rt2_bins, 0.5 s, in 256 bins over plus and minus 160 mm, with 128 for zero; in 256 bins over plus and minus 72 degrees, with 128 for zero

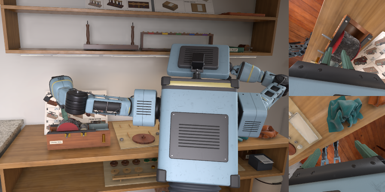R 381 -205 280, 0 0 -100, 0 -100 0, 110. L 165 720 193, 7 -8 -99, 80 59 1, 29. Base. Camera -1116 146 654, 97 9 -24, 10 -99 2

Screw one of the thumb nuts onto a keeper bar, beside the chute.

0 128 128 128 128 128 128 0 175 34 129 130 130 160 173 128 128 128
